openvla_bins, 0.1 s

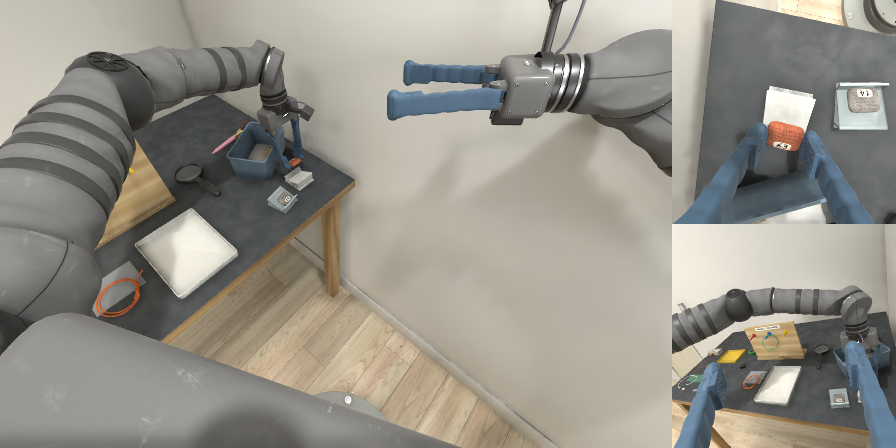R 94 -187 398, -95 -12 30, 31 -64 70, 124. L -126 -187 825, 11 64 76, -64 63 -44, 36. Camera 619, 0 -61 -80

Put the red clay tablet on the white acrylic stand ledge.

128 128 128 128 128 128 255 128 129 129 128 128 128 63
